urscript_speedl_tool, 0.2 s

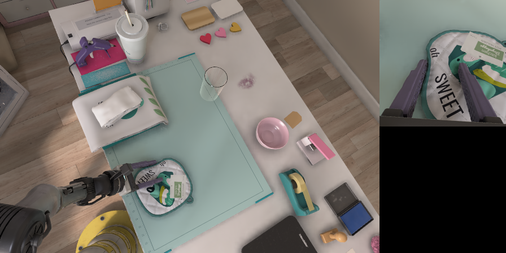R -9 806 128, 75 59 31, 39 -1 -92, 49. Camera 828, 12 93 33, 99 -13 0

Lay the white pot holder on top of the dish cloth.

speedl(in_tool([0.000, -0.021, 0.003, -0.02, -0.02, 0.03]), a=5)
rq_move(129)
